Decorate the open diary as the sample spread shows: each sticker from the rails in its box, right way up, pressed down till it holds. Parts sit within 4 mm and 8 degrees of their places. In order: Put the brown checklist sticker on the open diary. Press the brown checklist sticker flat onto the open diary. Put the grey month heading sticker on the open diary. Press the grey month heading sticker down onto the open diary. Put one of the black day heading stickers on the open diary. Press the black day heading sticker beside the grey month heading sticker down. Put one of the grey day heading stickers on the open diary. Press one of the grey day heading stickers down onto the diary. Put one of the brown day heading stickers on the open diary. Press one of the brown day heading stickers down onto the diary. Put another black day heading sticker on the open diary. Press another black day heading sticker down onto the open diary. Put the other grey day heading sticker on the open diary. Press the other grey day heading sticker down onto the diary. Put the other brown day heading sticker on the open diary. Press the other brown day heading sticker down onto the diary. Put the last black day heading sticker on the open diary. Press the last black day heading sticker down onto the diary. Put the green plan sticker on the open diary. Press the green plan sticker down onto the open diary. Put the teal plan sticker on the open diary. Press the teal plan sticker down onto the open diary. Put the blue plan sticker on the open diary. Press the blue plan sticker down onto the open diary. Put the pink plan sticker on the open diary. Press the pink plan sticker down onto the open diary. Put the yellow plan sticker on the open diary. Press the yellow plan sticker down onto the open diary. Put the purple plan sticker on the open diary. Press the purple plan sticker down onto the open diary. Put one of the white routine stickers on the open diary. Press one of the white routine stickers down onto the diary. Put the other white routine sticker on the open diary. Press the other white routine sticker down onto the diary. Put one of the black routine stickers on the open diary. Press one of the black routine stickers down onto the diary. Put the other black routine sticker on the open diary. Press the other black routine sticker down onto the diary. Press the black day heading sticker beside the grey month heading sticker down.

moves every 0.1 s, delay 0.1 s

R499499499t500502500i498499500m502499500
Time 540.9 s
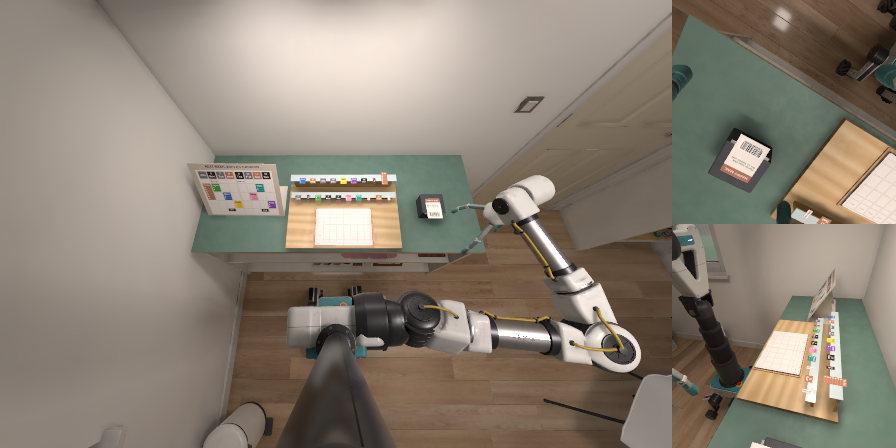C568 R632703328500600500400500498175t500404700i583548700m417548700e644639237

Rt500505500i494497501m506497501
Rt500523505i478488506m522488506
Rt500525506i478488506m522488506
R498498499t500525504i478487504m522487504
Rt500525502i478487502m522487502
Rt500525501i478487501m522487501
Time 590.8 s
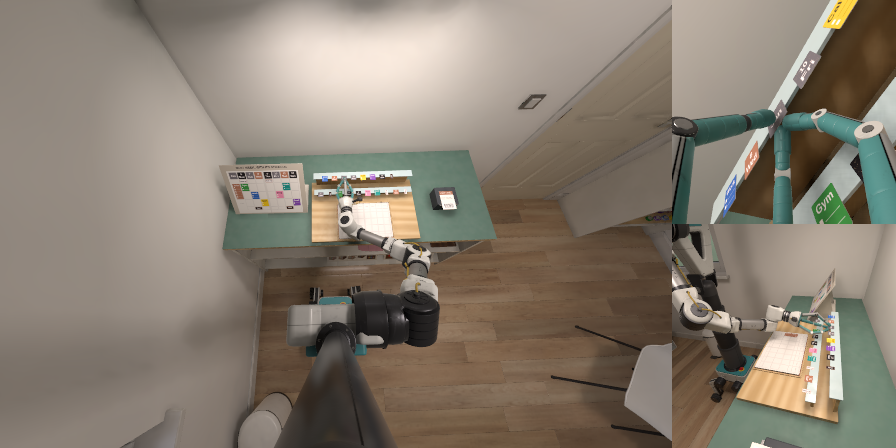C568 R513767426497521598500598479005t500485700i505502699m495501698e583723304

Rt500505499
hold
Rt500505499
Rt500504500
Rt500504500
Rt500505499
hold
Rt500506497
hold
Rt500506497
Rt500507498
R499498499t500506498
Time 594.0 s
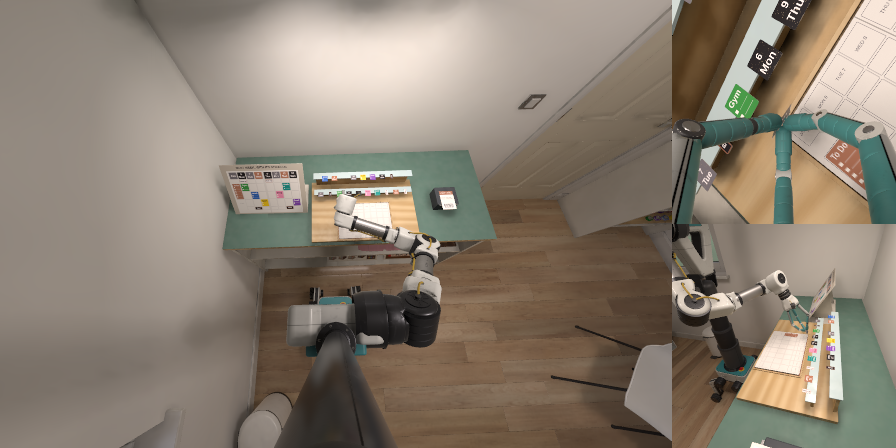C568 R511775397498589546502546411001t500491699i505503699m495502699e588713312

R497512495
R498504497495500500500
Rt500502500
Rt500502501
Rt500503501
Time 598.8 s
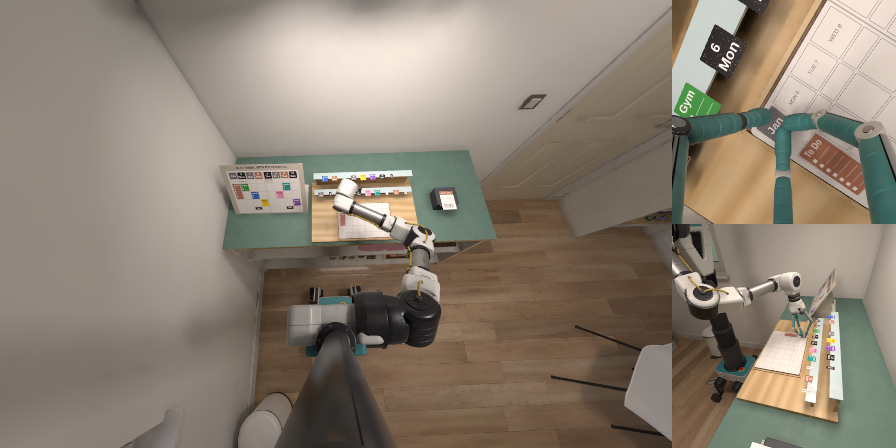C568 R513782394499597524505524403008t500481700i505502699m495502699e584709318

R504500500524500501500
R505500500525500501500
R504500501525500501500
R505501501525500501500
R504501501525500501500
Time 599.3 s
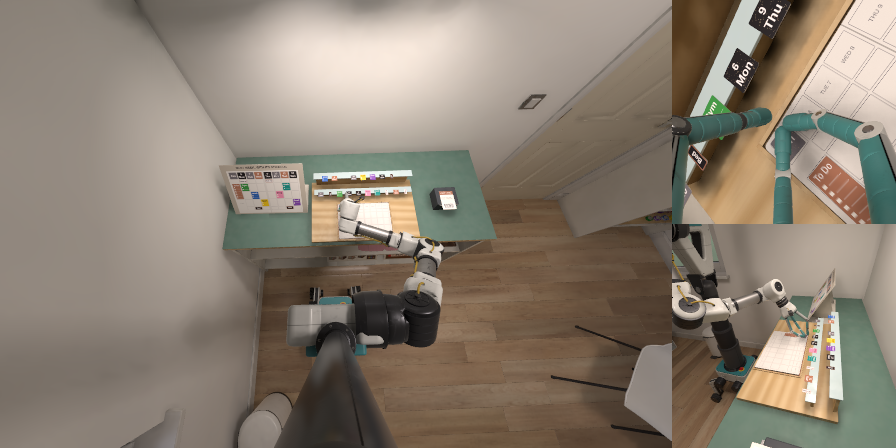C568 R515781397498583555503555417008t500481700i505502699m495502699e592715307

R505502501525500501500
R504502501525500501500
R505502502525500501500
R505502502525500501500
R505503503526500501500
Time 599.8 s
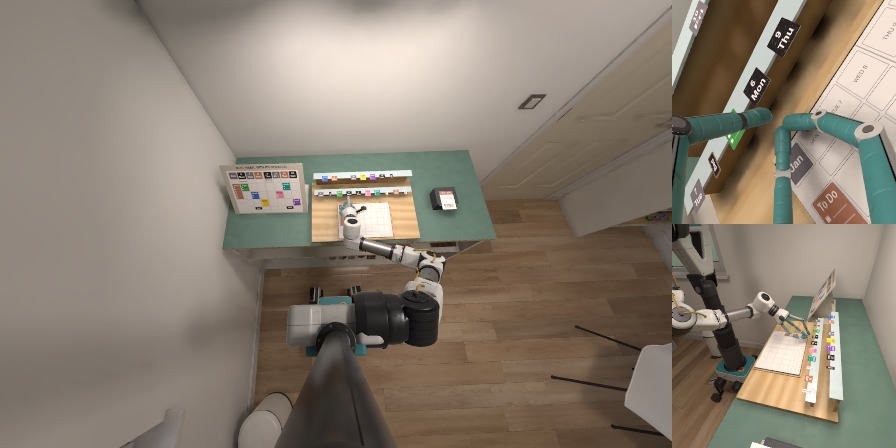C568 R518781400497560580502580440008t500481700i505502699m495502699e595722296

R504503503526500501500
R504503503525500501500
R503503502524500501500
R502502501517499501500
R500501500
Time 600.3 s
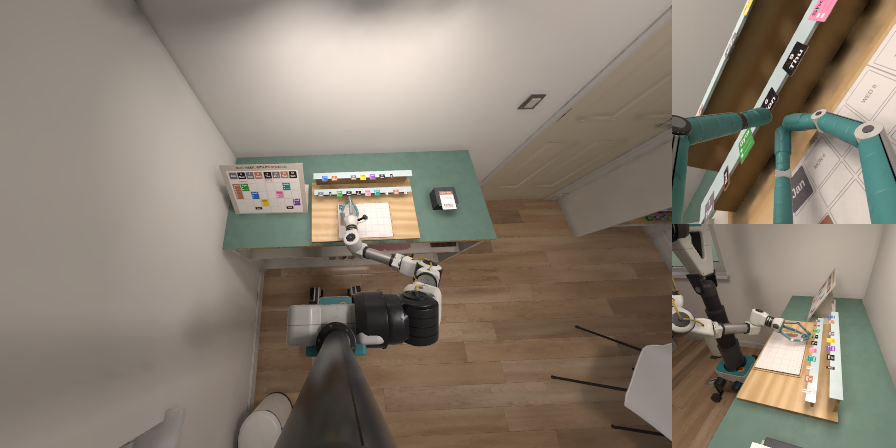C568 R520780403498529596501596471008t500481700i505502699m495502699e592728289

hold
hold
hold
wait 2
R500498505
R500498510
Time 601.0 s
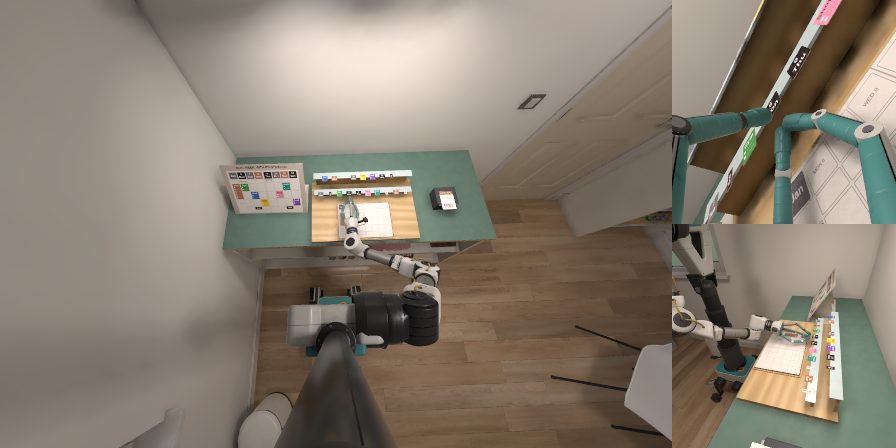C568 R520780403496521598500598479008t500481700i505502699m495502699e591729289

R499498513
R498498512
R499498509
R500497506
hold
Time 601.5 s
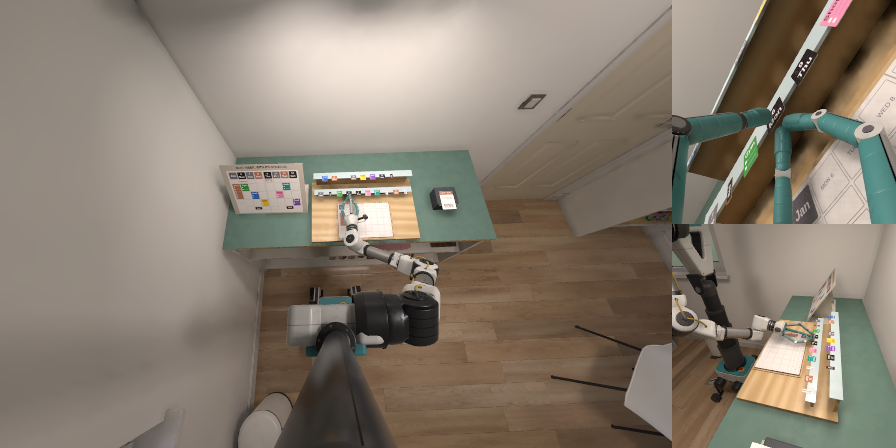C568 R520780408497521598500598479008t500481700i505502699m495502699e590728291

R499497500
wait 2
R499499499
hold
Rt500502501
hold
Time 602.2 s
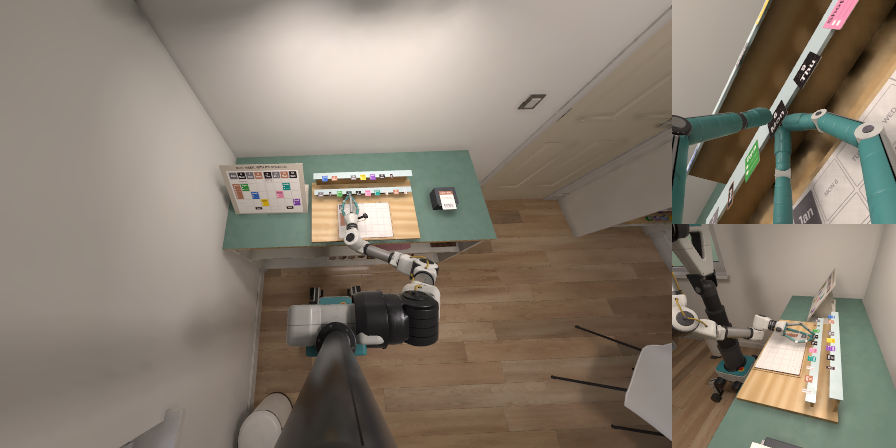C568 R520779409497521598500598479008t500481700i505502699m495502699e590728291

Rt500503500
Rt500505500
Rt500505500
Rt500505500
Rt500505499
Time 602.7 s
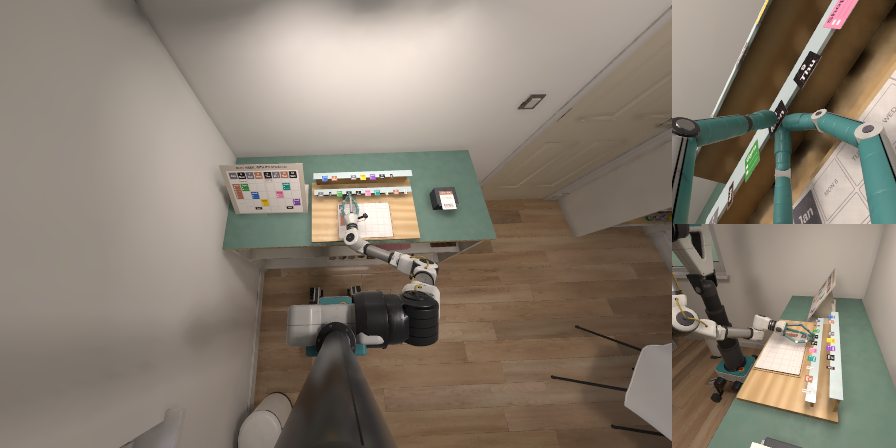C568 R520779409497521598500598479004t500487700i505502699m495502699e590728291

hold
Rt500505498
Rt500507498
Rt500507498
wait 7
R499497499t500505499
R499495499
R499492499
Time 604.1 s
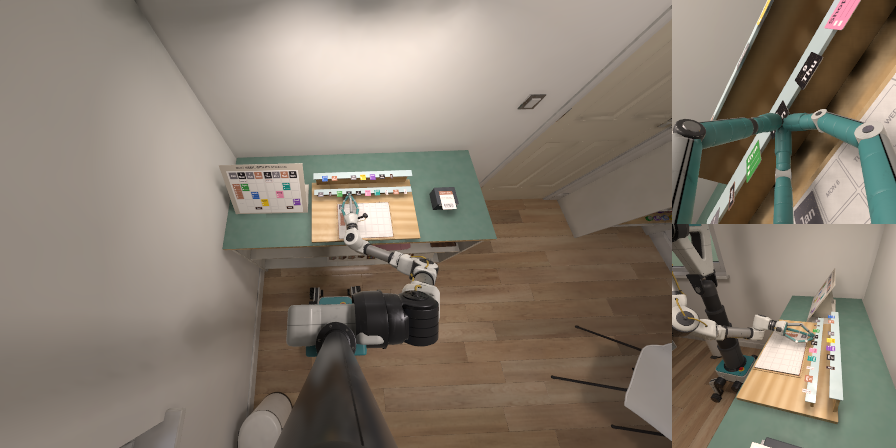C568 R520779409497521598500598479001t500491700i505503699m495502699e590728291

R499490498
R500488493497500500500t500503498
R500486488492500500500t500501498
R500486482486500500500t500499499e519491496
R500488479481500499500t500499500
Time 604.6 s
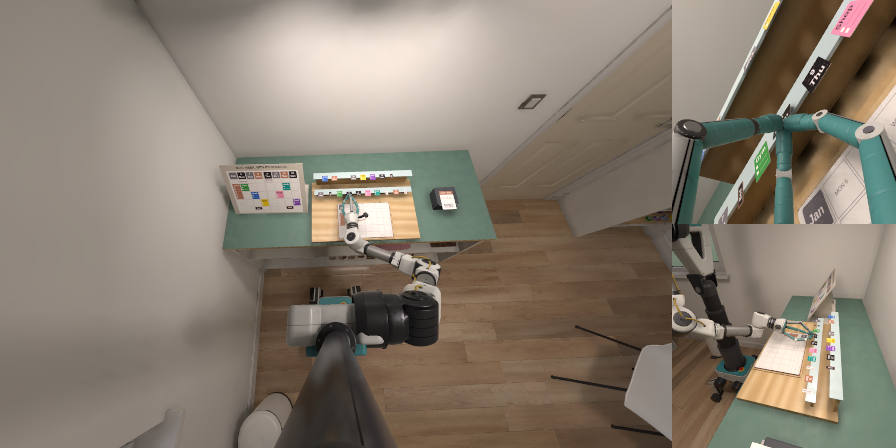C568 R520776407496525597500597475000t500492699i505503699m495503699e592727290

R499493481479500499500t500499501
R498497484478500499500t500500501
R497499490478500499500t500502501
R497500493477500499500t500503500
R497500496476500498500t500503500
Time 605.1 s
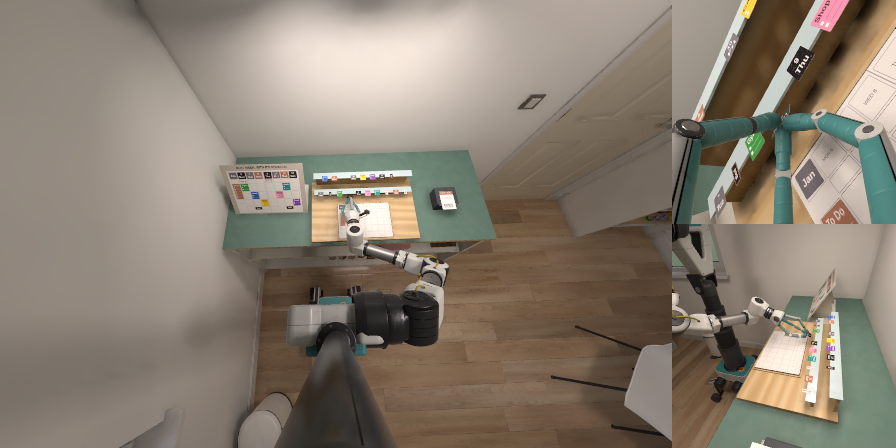C568 R520775400496550586501586450001t500491700i505503699m495502699e598723292

R496500497475500498500t500503499
R496501498475500499500
R496501498475500499500t500501498
R496502498475499499500t500499499
R496501498475499499500t500498499
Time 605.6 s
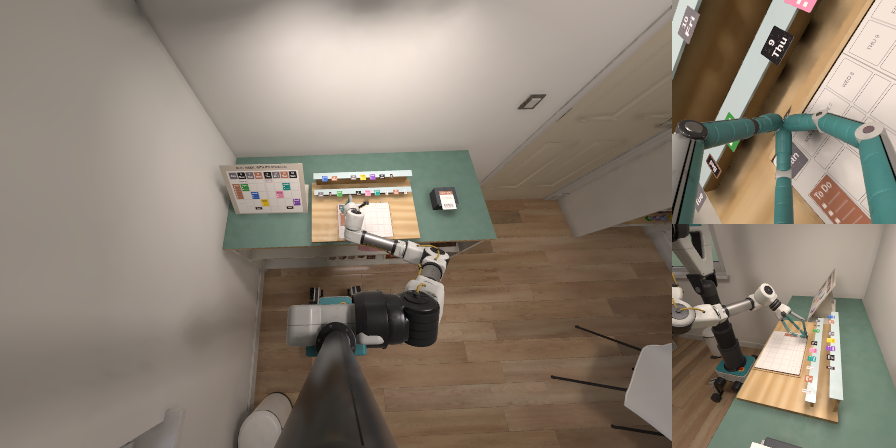C568 R520778398497576565502565424001t500492700i505503699m495503699e597717301

R496502499475500499500
R496502499476500499500t500501500
R496501498483500499500
hold
R499499498496500500500t500502500
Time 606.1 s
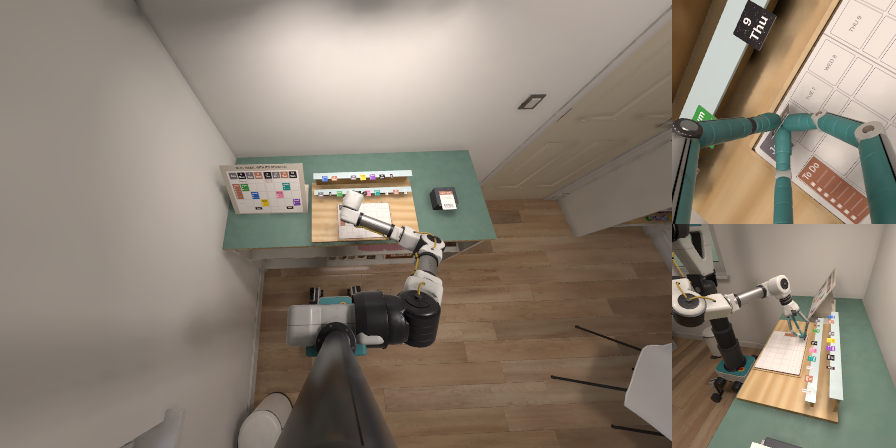C568 R518780396498593537503537407001t500490699i505503699m495502699e591711312

Rt500503501
hold
hold
Rt500502499
Rt500497499
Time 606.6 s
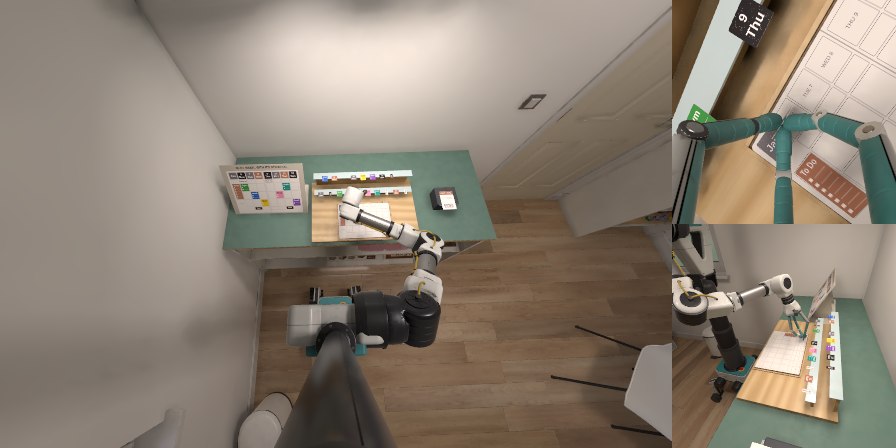C568 R518780395498594534503534406001t500492701i505503699m495502699e591711313

hold
hold
Rt500497499
Rt500497499
Rt500496500
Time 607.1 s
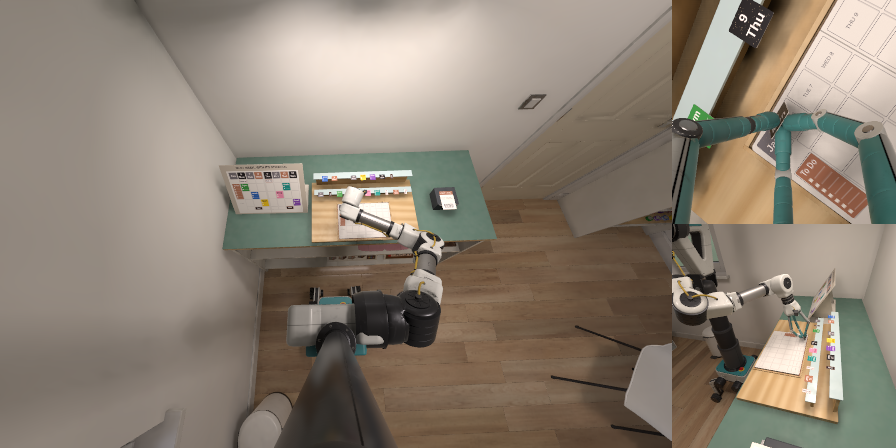C568 R518780395498594534503534406003t500488700i505502699m495502699e591710313

Rt500495500
Rt500494500
Rt500496500
hold
hold
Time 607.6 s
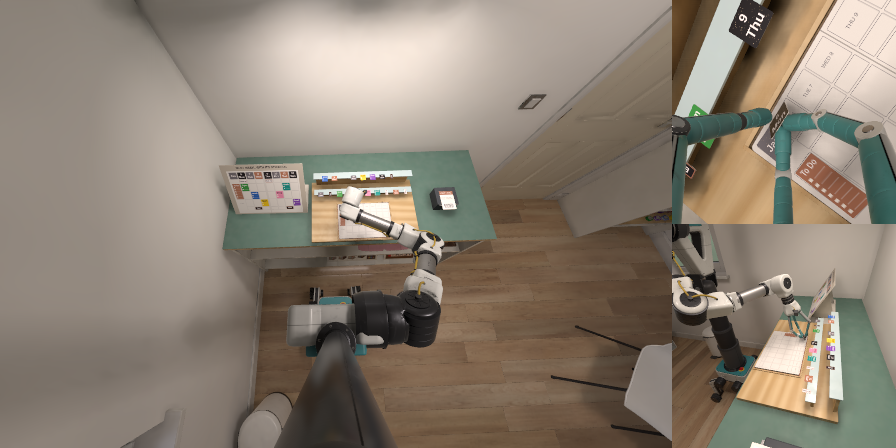C568 R518780395498594534503534406008t500480699i505502699m495502699e591711313

R500502498497498499500
R500505498494496499500
R500506497490497499500
R500505497488498499500
R500503497486499499500
R499501498485500499500
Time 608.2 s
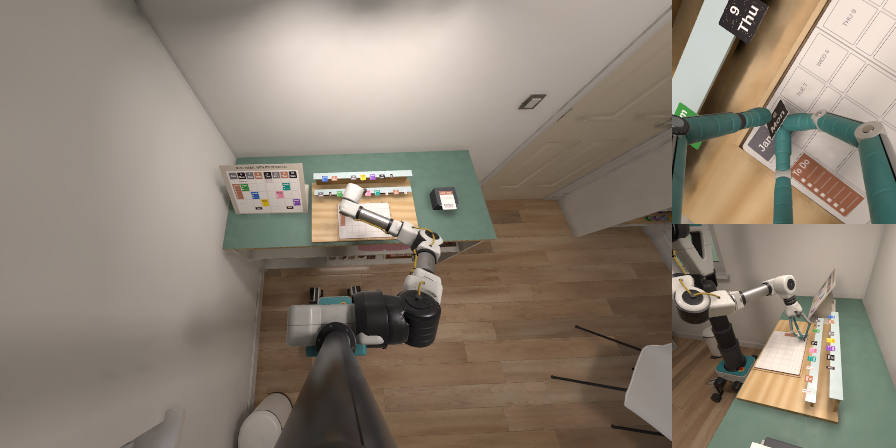C568 R519783394498597525506525403008t500480699i505502699m495502699e589709315

R499502498484500499500
R499502499485500499500
R499503498486500499500
R499504499487500499500
R499504499488500499500
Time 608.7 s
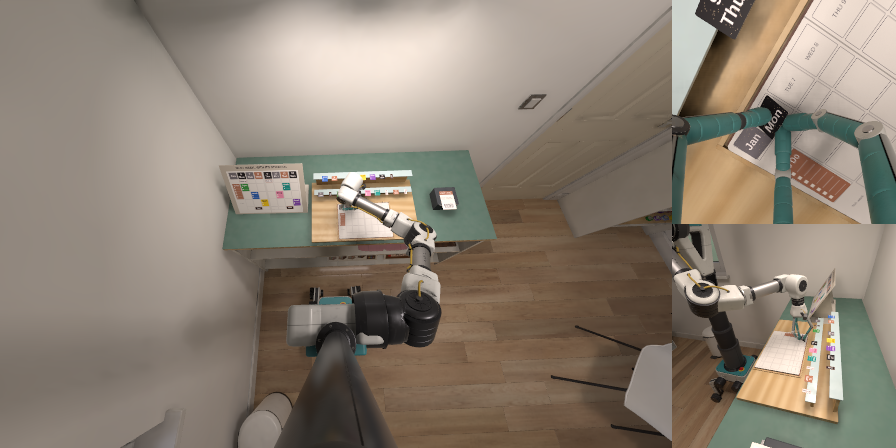C568 R519784392499600504507504400008t500480699i505502699m495502699e582706322

R499505500489500499500
R499507499491500499500t500501501m504498498
R498506500493500500500
R499507497495500500500m502500499
R499507495
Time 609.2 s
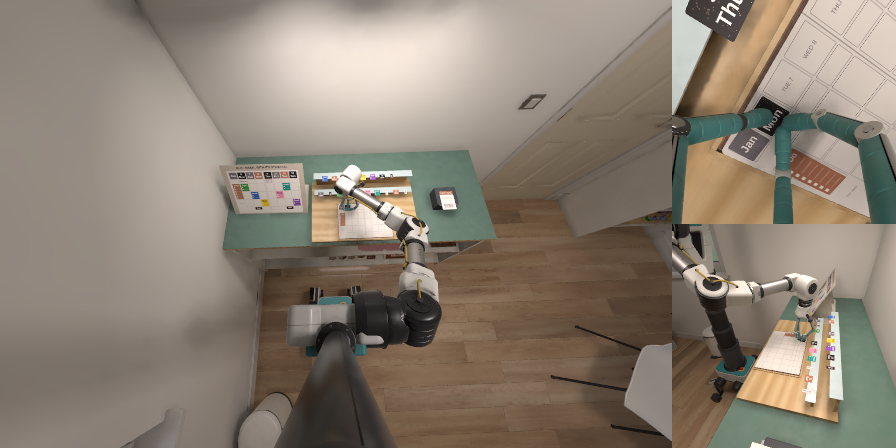C568 R519785392500600490507491401007t500482699i506502699m495502698e575703327

Rt500499501
hold
hold
R498499495
R497492495500500499500
R492489496506500500500
